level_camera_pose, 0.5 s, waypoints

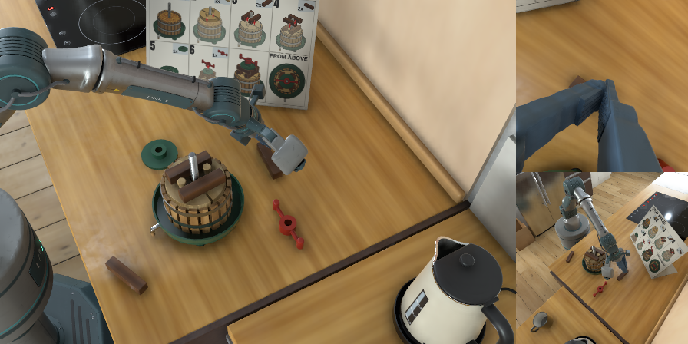R 36 1096 870, 40 87 30, 71 -9 -70, 0. Base. Camera 1166, 1 81 58, 100 -1 0
R509774467540587530571491430000 B500500500

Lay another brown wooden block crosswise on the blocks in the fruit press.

R509773472516598513598485490039 B500499500
